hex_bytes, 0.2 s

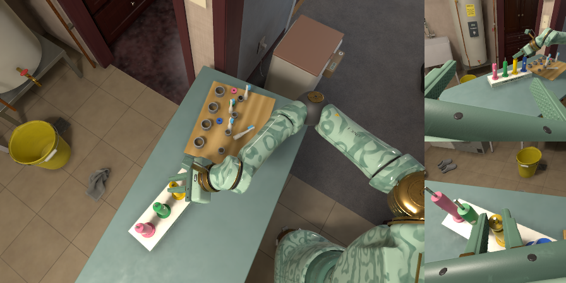R -130 757 164, -79 62 2, 4 1 100, 20. L 22 573 -332, -51 7 86, 84 28 47, 110. Base. Camera 1781, -3 93 36, 100 3 0

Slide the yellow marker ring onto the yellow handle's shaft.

7CE7FE82F800800800FFF800800800800800800000800800800
